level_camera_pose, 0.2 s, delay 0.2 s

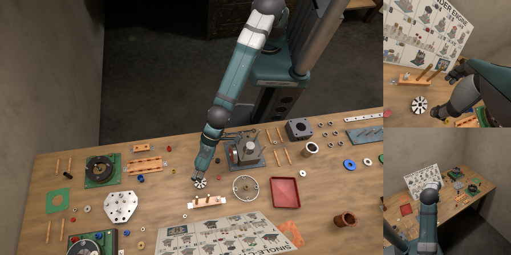R 38 842 291, -2 100 -3, -49 -3 -87, 68, tips 15 5 124, 21 88 125, 4 88 125. Base. Camera 1014, -1 87 49, 100 1 0
R510710323498600497451497413068t500500500i500500500m500500500 B500500500

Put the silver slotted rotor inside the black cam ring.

R509714323498600497451497413068i500501500 B495500500
